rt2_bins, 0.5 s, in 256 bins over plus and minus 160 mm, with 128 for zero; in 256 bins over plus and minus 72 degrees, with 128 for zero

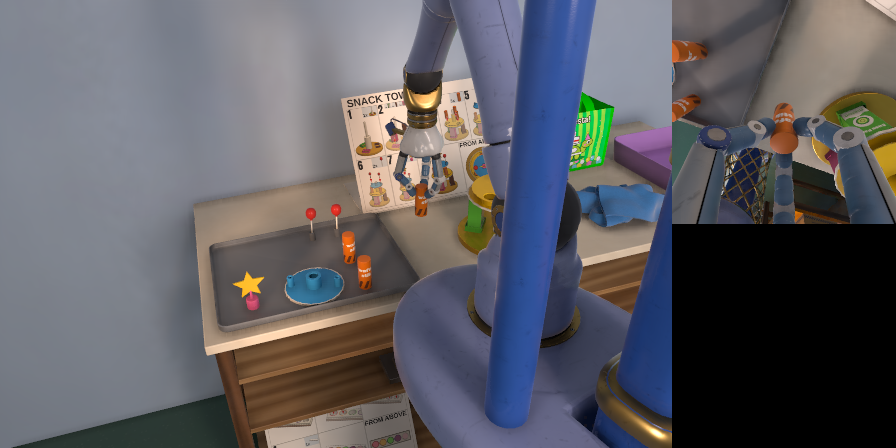R 465 -124 155, 1 0 -100, -34 -94 0, 22, tips 0 -18 146, 16 10 146, -17 10 146. Base. Camera -363 517 711, 76 -39 -52, -50 -86 -7

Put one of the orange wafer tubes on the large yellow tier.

0 79 45 169 128 128 128 243 128 128 128 129 127 128 128 128 128 128 128 128
